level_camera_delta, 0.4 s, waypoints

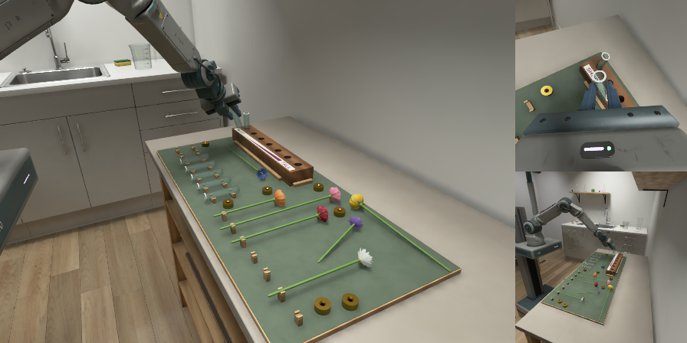R -82 321 1070, 35 68 64, 92 -37 -11, 19. Base. Camera 1273, -1 44 90, 100 2 0

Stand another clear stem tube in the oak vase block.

R551506524534544529495
